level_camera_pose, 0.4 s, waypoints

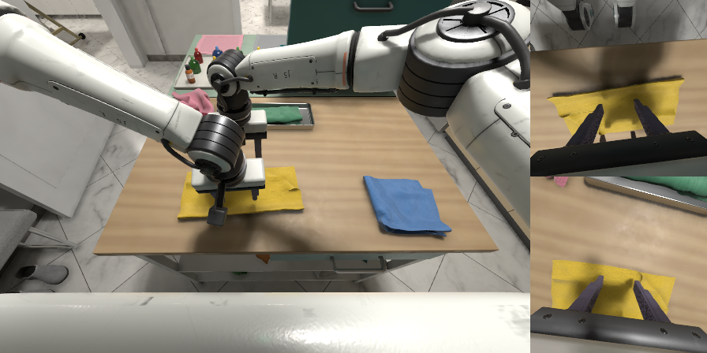R -61 439 346, 1 100 -1, 100 -1 8, 70. L -68 440 246, -2 97 24, -100 0 -8, 71. Base. Head 0 55. Camera 1310, 0 82 57, 100 0 0
R485610337501600499600499508070 L483610312498597524400500492071 B500500500 E500500

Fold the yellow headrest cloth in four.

R483619337500600500600500507070 L484618312498597524400500493071
